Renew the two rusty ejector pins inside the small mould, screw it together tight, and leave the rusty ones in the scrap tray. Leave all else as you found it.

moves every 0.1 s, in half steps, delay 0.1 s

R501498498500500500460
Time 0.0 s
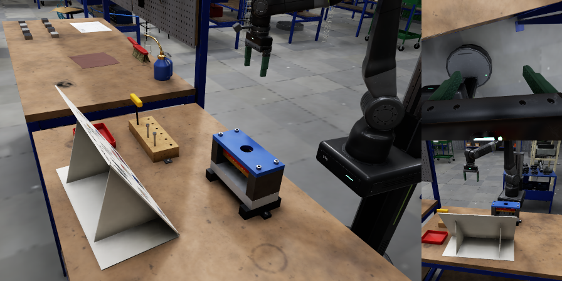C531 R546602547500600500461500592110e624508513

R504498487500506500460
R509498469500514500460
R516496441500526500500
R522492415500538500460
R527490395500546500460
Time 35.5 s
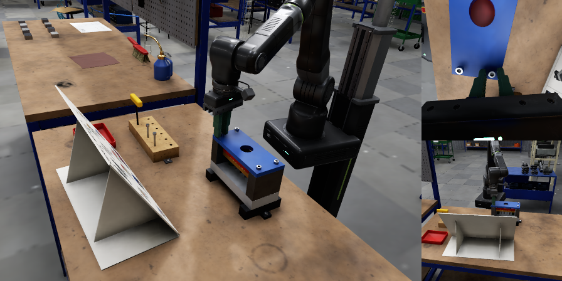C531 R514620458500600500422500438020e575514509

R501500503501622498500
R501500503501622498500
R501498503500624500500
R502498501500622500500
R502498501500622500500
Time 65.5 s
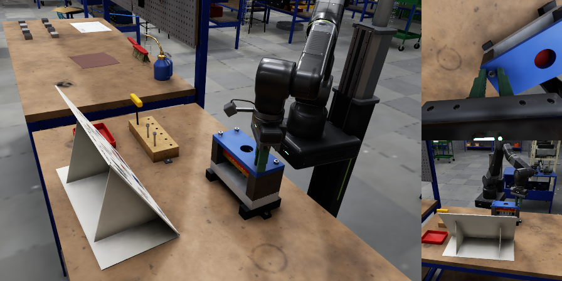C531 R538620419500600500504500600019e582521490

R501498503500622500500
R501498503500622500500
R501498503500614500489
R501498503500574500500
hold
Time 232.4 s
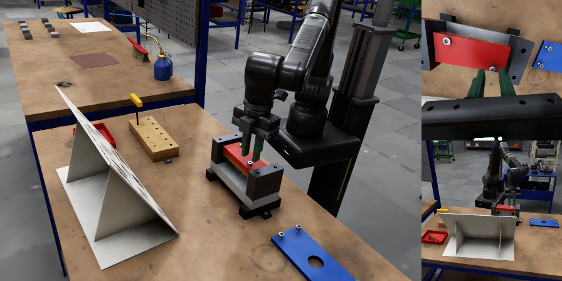C531 R533620430500600500577500436024e581518497

R501498503
hold
R501500503
R501512503
R502524505
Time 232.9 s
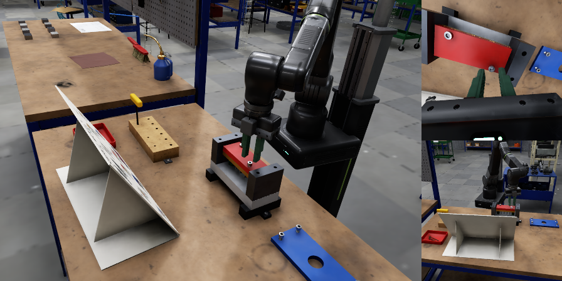C531 R533621430500600500580500440024e581518496

R502526505
R503518504
R501508503
R501502503
hold
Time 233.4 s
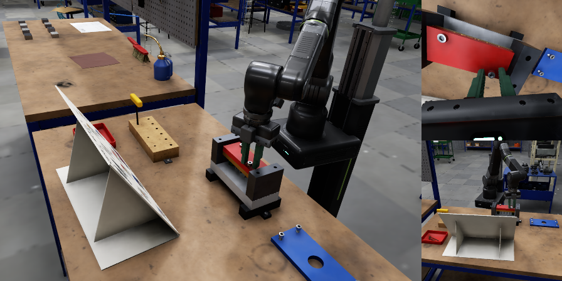C531 R534626430500600500580500440024e580519494

R501498503500500500484
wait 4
R501498503500500500495
hold
hold
R501498503500550500500
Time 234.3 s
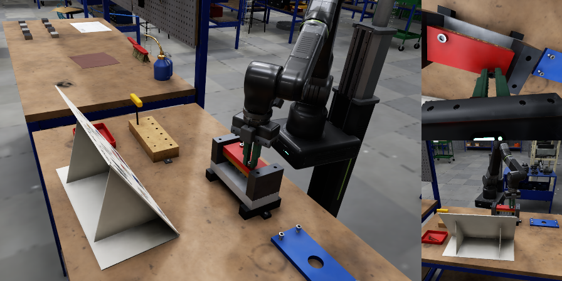C531 R534626430500600500580500440012e580519494

R501498503500600500500
R501498503500620500500
R501498503500622500500
R501498503500622500500
R501498503500622500500
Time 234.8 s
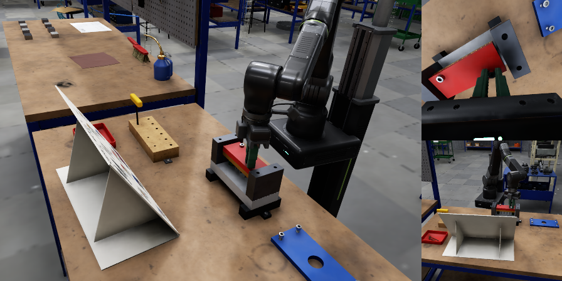C531 R534626430500600500501500400012e580519494

R501498503500622500500
R501498503500622500500
R501498503500622500500
R501496503500622500500
R501496503500622500500
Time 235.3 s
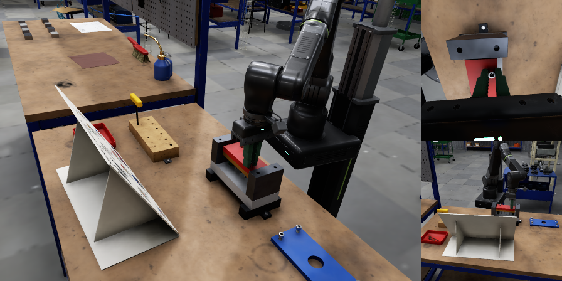C531 R534626430500600500406500466012e580519495

R501496503500622500500
R501496503500622500500
R501496503500622500500
R503496504500622500500
R503496504500622500500
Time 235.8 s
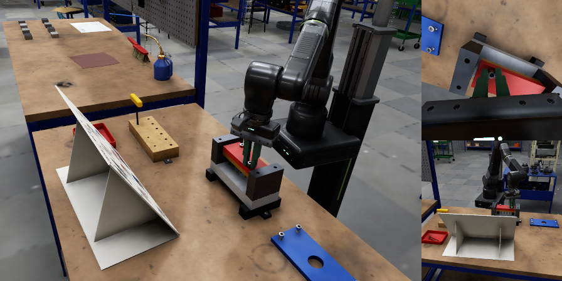C531 R533626430500600500421500561012e580519494

R501496503500622500500
R501496503498624499500
R501496503498624499500
R501496503500622500500
R501496503500622500500
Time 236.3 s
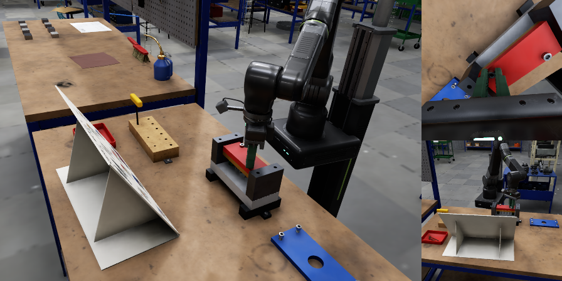C531 R533626430500600500532500595012e580519494

R501494503500622500500
R501494503500622500500
R501494503500622500500
R501494503499622502500
R501494503499614502500
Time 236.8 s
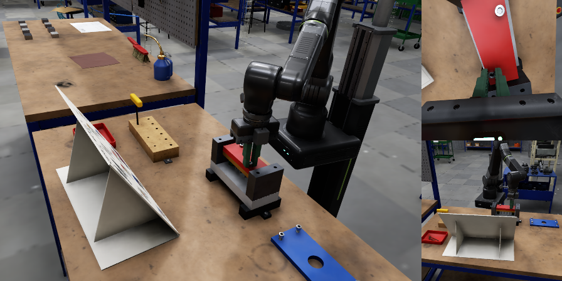C531 R533626430500600500597500523012e580519494

R501494503500572500500
R501494503500528500500
hold
hold
R501494503500498500510
R501494503500500500507
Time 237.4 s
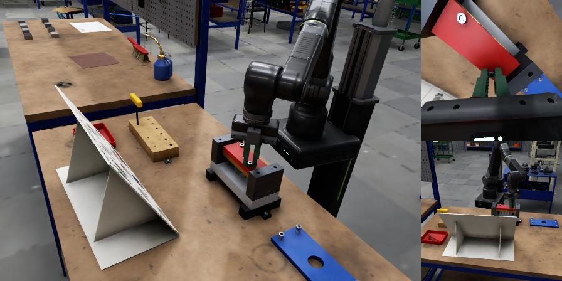C531 R534626430500600500598500479012e580519494

hold
hold
hold
hold
R501500503500490500500
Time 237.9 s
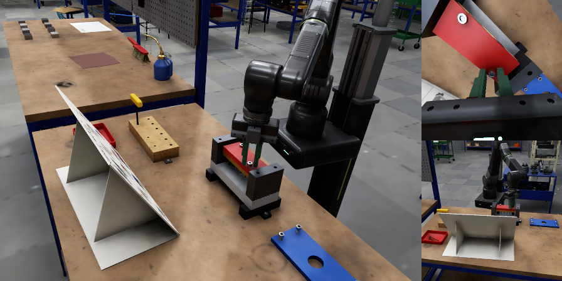C531 R533625430500600500598500479019e580519495

R501500503500450500500
R501500503500406500500
R501498503500382500500
R501498503500378500500
R501498503498378499500
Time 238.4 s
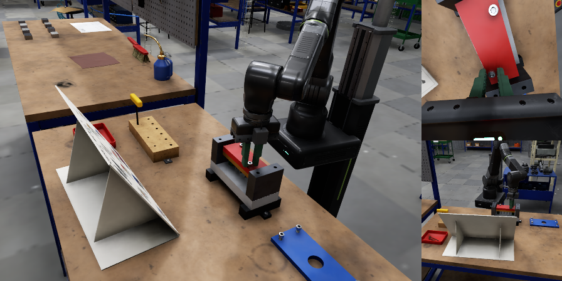C531 R533626430500600500588500547019e580519494

R501498503498378499500
R501498503500378500500
R501498503500378500500
R501500503500378500500
R501500503500378500500
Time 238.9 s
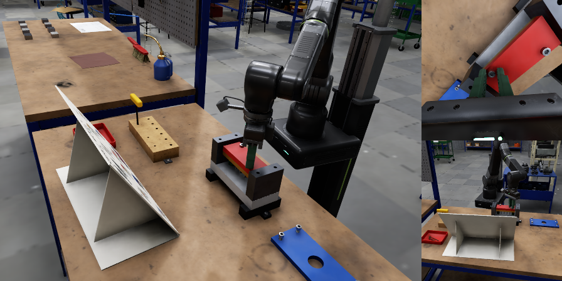C531 R534626430500600500497500600019e580519495

R501498503500378500500
R501498503500378500500
R500498504500378500500
R501498503500378500500
R501498503500378500500
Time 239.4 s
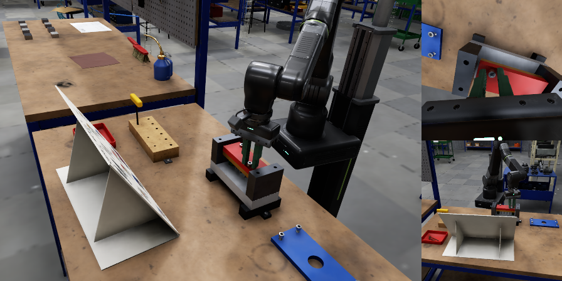C531 R534626430500600500414500550019e580519494

R501498503500378500500
R501500503500378500500
R501500503500378500500
R501498503500376500500
R501498503498376499500
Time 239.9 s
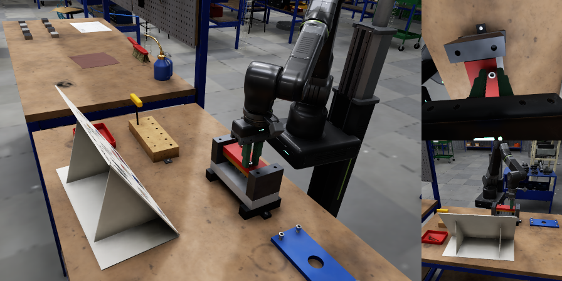C531 R534626430500600501417500444019e580519494

R501498503498378499500
R500498504500378500500
R501498503499378502500
R501498503499378502500
R501498503500378500500
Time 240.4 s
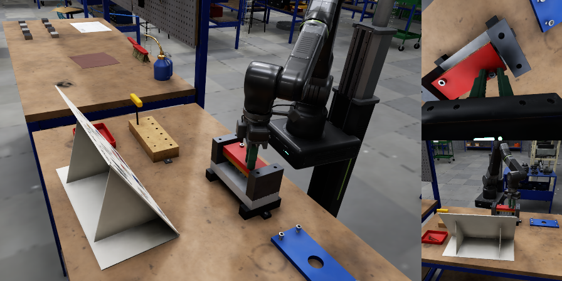C531 R534626430500600500515500401019e580519494

R501498503500386500489
R499500502498428499500
hold
R501498503500496500500
R501498503500508500500
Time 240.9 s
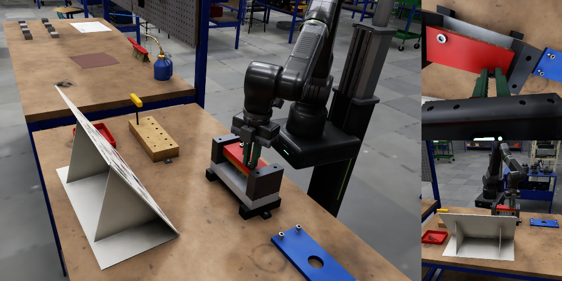C531 R534626430500600500580500439012e580519494

R501498503500550500500
R501498503500596500500
R501498503500618500500
R501498503500622500500
R501498503500622500500
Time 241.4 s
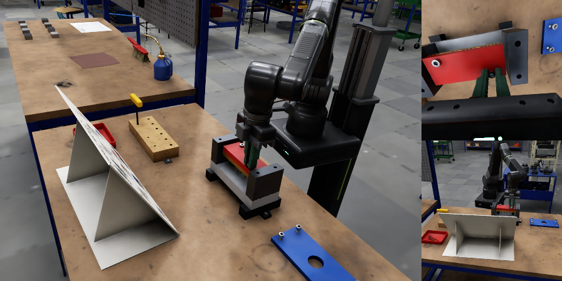C531 R534626430500600500534500406012e580519494

R501498503500622500500
R501498503500622500500
R501498503500622500500
R501498503500622500500
R500498504500622500500
